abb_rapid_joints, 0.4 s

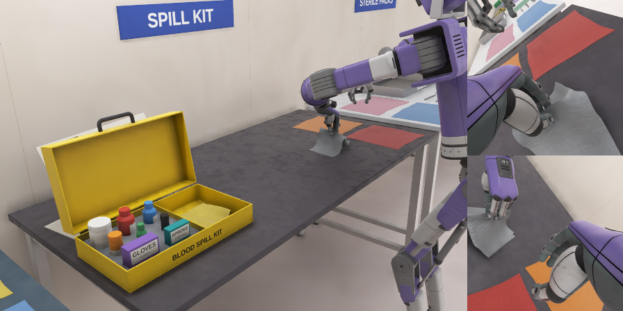R joints 91 74 -85 117 71 -45 14, 457 -234 173, 0 0 -100, 83 56 0, 36, tips 15 21 124, 24 72 125, 6 72 125, -10 40 66. L joints 90 26 -96 81 103 -44 -48, 476 -22 72, 0 -2 -100, 1 100 -2, 0, tips 17 -44 122, 23 -60 125, 7 -58 124, -10 -43 56. Torso joints 483. Base. Camera -435 1577 649, 64 -69 -35, -74 -67 -4
T_ROB_R: MoveAbsJ [90.8,73.6,-85.3,117.4,70.6,-44.5,14.4], vmax, fine, tool0;
T_ROB_R: g_MoveTo 35.8;
T_ROB_R: Set_thumb [15.0,21.4,124.1];
T_ROB_R: Set_index [23.5,72.1,125.2];
T_ROB_R: Set_middle [6.4,72.3,125.3];
T_ROB_R: Set_ring [-10.0,40.3,65.8];
T_ROB_L: MoveAbsJ [90.0,25.9,-95.8,80.6,103.1,-43.8,-48.2], vmax, fine, tool0;
T_ROB_L: g_MoveTo 0.4;
T_ROB_L: Set_thumb [17.4,-43.8,121.8];
T_ROB_L: Set_index [23.4,-60.4,125.1];
T_ROB_L: Set_middle [7.3,-57.9,124.2];
T_ROB_L: Set_ring [-9.9,-42.6,55.8];
Set_torso [483.0];
Set_base [0.0,0.0,0.0];

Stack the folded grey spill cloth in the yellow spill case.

T_ROB_R: MoveAbsJ [90.7,73.6,-85.3,117.4,70.5,-44.5,14.4], vmax, fine, tool0;
T_ROB_R: g_MoveTo 35.5;
T_ROB_R: Set_thumb [15.1,21.2,124.2];
T_ROB_R: Set_ring [-10.0,40.3,65.9];
T_ROB_L: MoveAbsJ [96.1,28.8,-96.0,86.9,104.6,-46.2,-43.3], vmax, fine, tool0;
T_ROB_L: g_MoveTo 0.5;
T_ROB_L: Set_thumb [18.4,-64.6,111.7];
T_ROB_L: Set_index [21.3,-46.7,119.8];
T_ROB_L: Set_middle [5.8,-46.5,118.5];
T_ROB_L: Set_ring [-9.9,-42.7,55.7];
Set_base [0.0,0.1,0.0];
